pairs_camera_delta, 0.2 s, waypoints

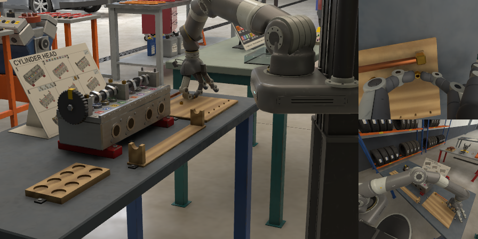R 63 -94 2397, 5 95 32, 64 -28 72, 10, tips 0 -19 157, 30 124 157, 0 14 160, -30 121 160. Base. Camera 614, -1 -96 -29

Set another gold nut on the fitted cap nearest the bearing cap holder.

position x=+0 y=+1 z=+0 grip=-10 thumb thumb_x=+0 thumb_y=+2 thumb_z=-2 index index_x=+0 index_y=-7 index_z=+6 middle middle_x=+0 middle_y=-7 middle_z=-4 ring ring_x=+0 ring_y=-6 ring_z=+5 | base forward=+0 left=+0 turn_left=+0.0
